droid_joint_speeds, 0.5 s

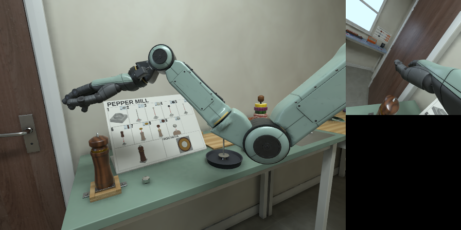R joints -5 38 99 12 -77 -2, 809 130 233, 37 20 -91, 90 19 40, 39, tips 84 101 105, 29 161 126, 5 156 143, -21 130 143. Torso joints 589. Base. Camera 404 488 325, 40 -90 -19, -92 -39 -6

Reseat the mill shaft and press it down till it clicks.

[0.00, 0.00, 0.00, 0.00, 0.00, 0.00, 1.00, -0.030, -0.059, 0.024, -0.018, -0.162, 0.059, -0.001, -0.197, 0.012, 0.010, -0.156, 0.020, 0.000, 0.000, 0.000, 0.000]
